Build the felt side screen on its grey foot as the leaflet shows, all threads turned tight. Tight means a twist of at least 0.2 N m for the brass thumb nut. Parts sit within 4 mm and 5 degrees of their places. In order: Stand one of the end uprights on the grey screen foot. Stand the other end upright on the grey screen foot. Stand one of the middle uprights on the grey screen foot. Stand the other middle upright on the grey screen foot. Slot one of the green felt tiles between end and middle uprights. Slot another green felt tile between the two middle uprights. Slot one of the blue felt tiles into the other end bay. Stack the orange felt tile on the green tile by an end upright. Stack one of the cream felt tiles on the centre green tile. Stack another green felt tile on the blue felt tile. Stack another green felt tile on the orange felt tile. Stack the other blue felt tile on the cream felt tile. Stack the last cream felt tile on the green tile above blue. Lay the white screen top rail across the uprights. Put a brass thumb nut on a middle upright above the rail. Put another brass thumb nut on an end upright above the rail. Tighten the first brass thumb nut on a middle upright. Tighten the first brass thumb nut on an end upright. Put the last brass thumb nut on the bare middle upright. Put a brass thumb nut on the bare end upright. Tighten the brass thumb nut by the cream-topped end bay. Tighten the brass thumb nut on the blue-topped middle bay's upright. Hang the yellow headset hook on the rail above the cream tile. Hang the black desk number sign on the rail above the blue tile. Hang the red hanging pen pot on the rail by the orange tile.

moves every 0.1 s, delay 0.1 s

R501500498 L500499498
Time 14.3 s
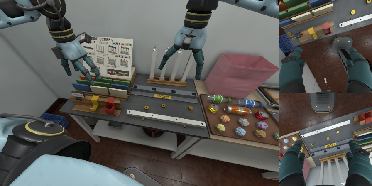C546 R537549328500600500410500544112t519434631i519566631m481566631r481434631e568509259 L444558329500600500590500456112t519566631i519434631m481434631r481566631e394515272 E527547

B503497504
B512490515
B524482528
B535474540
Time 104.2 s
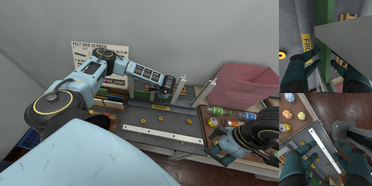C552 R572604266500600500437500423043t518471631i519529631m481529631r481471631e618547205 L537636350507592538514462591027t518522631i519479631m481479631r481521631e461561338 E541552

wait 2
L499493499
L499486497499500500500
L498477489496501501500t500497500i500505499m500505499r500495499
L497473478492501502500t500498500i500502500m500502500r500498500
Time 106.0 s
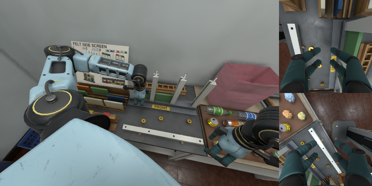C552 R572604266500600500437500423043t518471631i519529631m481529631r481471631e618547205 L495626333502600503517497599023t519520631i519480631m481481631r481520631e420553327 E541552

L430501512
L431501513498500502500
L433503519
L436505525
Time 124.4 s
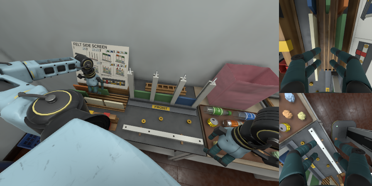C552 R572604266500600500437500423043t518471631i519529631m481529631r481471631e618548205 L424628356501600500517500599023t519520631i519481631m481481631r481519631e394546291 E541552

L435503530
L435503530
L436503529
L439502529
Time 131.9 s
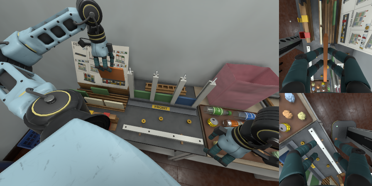C552 R572604266500600500437500423043t518471631i519529631m481529631r481471631e618548205 L465574345499600501517499599005t519511630i519489630m481489630r481511630e403544310 E541552

L569495486
L567495487
L560496494
L550497502
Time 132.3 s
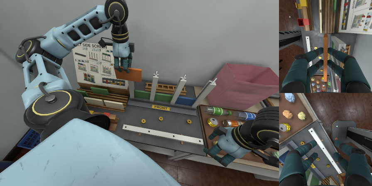C552 R572604266500600500437500423043t518471631i519529631m481529631r481471631e618548205 L487572342499600500517500599005t519511630i519489630m481489630r481511630e419547326 E541552

L539498513
L529499523
L520499528
L514500529
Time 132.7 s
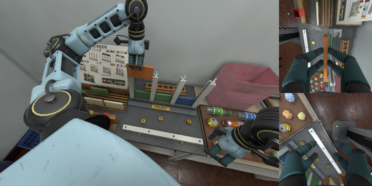C552 R572604266500600500437500423043t518471631i519529631m481529631r481471631e618548205 L498572348500600500517500599005t519511630i519489630m481489630r481511630e431549333 E541552

L509500525
L505500521
L502500513
L500501506
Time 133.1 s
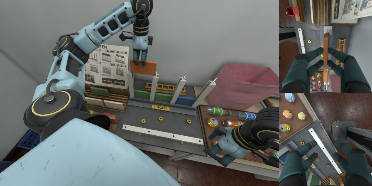C552 R572604266500600500437500423043t518471631i519529631m481529631r481471631e618548205 L501572356500600500517500599005t519511630i519489630m481489630r481511630e435550335 E541552

L500501501
hold
hold
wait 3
L499500499
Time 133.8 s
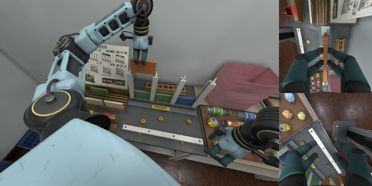C552 R572604266500600500437500423043t518471631i519529631m481529631r481471631e618548205 L501573357500600500517500599005t519511630i519489630m481489630r481511630e435550335 E541552

hold
Lt500495498i500511495r500491496
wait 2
L499502498500500499500
L499505498500499497500
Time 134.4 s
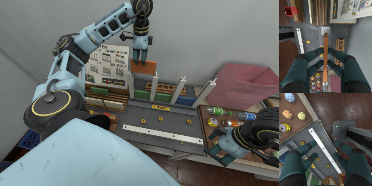C552 R572604266500600500437500423043t518471631i519529631m481529631r481471631e618548205 L501573357500600500517500599005t519511630i519490630m481489630r481511630e435550335 E541552

L499507498e491498497
L499508499e493497498
L499510499e495498498
L499512499
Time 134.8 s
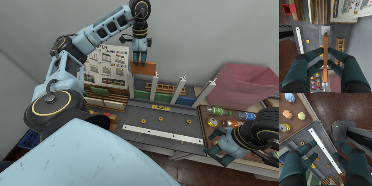C552 R572604266500600500437500423043t518471631i519529631m481529631r481471631e618548205 L501576357502600500516499599005t519511630i519490630m481489630r481511630e432550334 E541552

L500514499
L500517498501500499500
L500523498505501499500
L499530497510500498500
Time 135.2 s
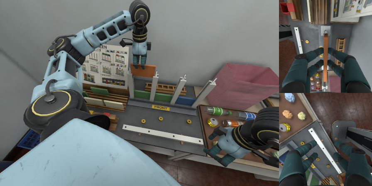C552 R572604266500600500437500423043t518471631i519529631m481529631r481471631e618548205 L501581357503600501516499599005t519511630i519490630m481489630r481511630e430551333 E541552

L499536497515500497500
L499539496519500496500
L499539496521500496500
L499540495521501496500
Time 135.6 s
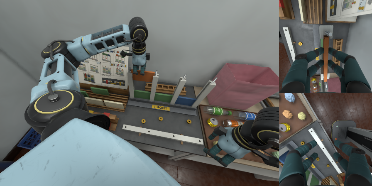C552 R572604266500600500437500423043t518471631i519529631m481529631r481471631e618548205 L501593357505598518516481597005t519512630i519490630m481490630r481511630e423552329 E541552

L499543495517501497500
L500546496512501497500i500508497r500489496
L500541497
L500533498503500499500
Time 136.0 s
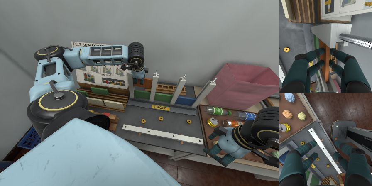C552 R572604266500600500437500423043t518471631i519529631m481529631r481471631e618548205 L501607356509593536516463592005t519513631i519491629m481491629r481513631e420555327 E541552

L499523499m500507497r500487494
L499515499t500494498i500506498m500505498r500490496
L499508499t500498499i500502499m500502499r500497498
Lt500501500i500499500m500499500r500501500
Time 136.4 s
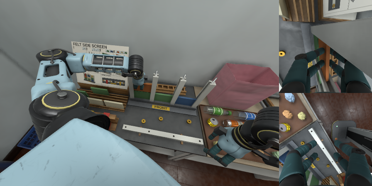C552 R572604266500600500437500423043t518471631i519529631m481529631r481471631e618548205 L501615356509593537515462591005t519513631i519491629m481491629r481513631e420556327 E541552

Lt500503500i500496500m500497500r500503500
L500501500t500504500i500494501m500495501r500505500
Lt500507499i500490501m500490501r500507499
Lt500506500i500490502m500490502r500506500
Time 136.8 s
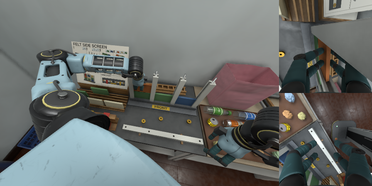C552 R572604266500600500437500423043t518471631i519529631m481529631r481471631e618548205 L501616356509593537515462591013t519517631i519487629m481488629r481517631e420556327 E541552

Lt500503500i500493501m500493501r500503500
Li500497501
hold
hold
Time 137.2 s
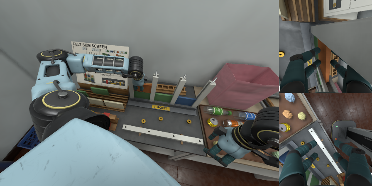C552 R572604266500600500437500423043t518471631i519529631m481529631r481471631e618548205 L501616356509592537515462591025t519521631i519479631m481480631r481521631e420556327 E541552

L500492499
L500485497r500499500
L498477489496500501500t500497499i500506499m500505499r500494498
L497473478491500502500t500501500i500500501m500499500r500499500
L495478463485500504500t500497500i500505499m500505499r500495499
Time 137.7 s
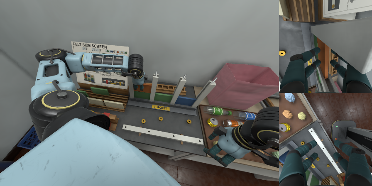C552 R572604266500600500437500423043t518471631i519529631m481529631r481471631e618548205 L500611354508593535515464592022t519520630i519481631m481481630r481519631e420555327 E541552

L492485453481500505500t500501501i500499501m500499501r500501501
L483496450479500506500t500497499i500505498m500504499r500496499
L472504454479500506500t500500501i500498501m500498501r500502501
L458514470484500504500i500498500
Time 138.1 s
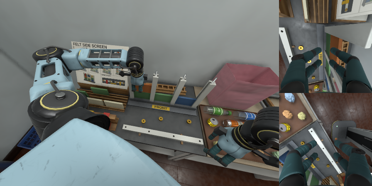C552 R572604266500600500437500423043t518471631i519529631m481529631r481471631e618548205 L497607340504599516517484597019t519519631i519483630m481482630r481517630e417553325 E541552

L446522487489500503500t500501501
L439526500493500502500
L437528506495500501500r500501500
L437530508497500501500
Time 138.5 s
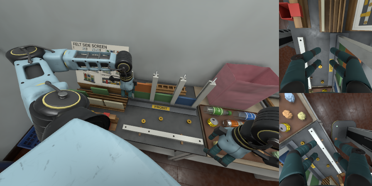C552 R572604266500600500437500423043t518471631i519529631m481529631r481471631e618548205 L480614335501600503517497598022t519519632i519481631m481481631r481519631e405545313 E541552

L439532508498499501500e477478464
L443532508
L449531507
L460525505500500501500
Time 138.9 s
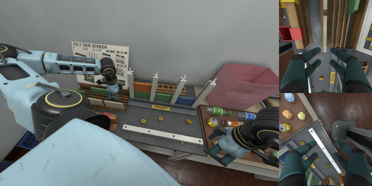C552 R572604266500600500437500423043t518471631i519529631m481529631r481471631e618548205 L460625338501600500516500599023t519519632i519481631m481481631r481519631e399539302 E541552

L472518504
L485511501
L493507500
hold
